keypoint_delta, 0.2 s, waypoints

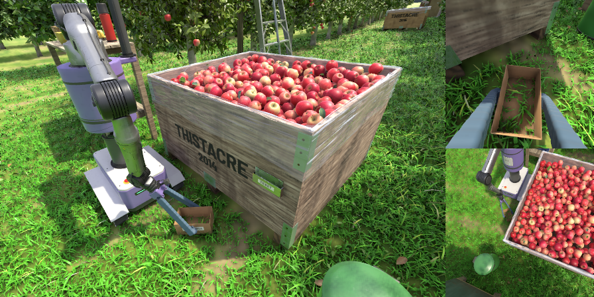R -215 988 775, 57 82 -2, -4 1 -100, 128. Camera 1048, -3 55 84, 100 5 0

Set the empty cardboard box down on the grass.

R501508501498502494498500503
